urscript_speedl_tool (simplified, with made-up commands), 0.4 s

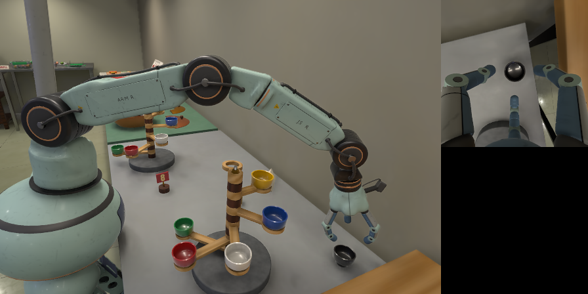R 355 480 548, 25 97 3, -31 11 -94, 74, tips 0 -45 146, 39 23 146, -39 22 146. Base. Camera 595, 1 40 92, 100 -2 0

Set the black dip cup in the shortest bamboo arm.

speedl(in_tool([0.002, 0.002, 0.065, -0.01, 0.00, 0.06]), a=5)
rq_move(122)
set_thumb([0.000, 0.000, 0.000])
set_index([0.000, 0.000, 0.000])
set_middle([0.000, 0.000, 0.000])
set_base([0.000, 0.000, 0.000])
